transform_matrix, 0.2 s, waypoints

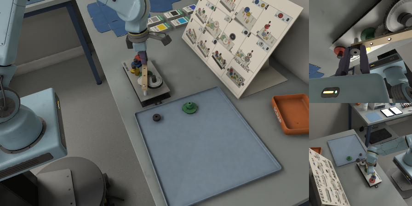R 550 -3 84, 1 -1 -100, -43 -90 0, 23. Base. Camera 396 -674 589, 16 67 -73, 92 -36 -12
matrix: 0.905 -0.426 0.005 0.550 -0.426 -0.905 -0.005 -0.003 0.007 0.003 -1.000 0.084; gripper: 0.023
base: 0.000 0.000 0.000

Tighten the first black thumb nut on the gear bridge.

matrix: 0.905 -0.426 0.005 0.548 -0.426 -0.905 -0.005 -0.006 0.007 0.003 -1.000 0.083; gripper: 0.034
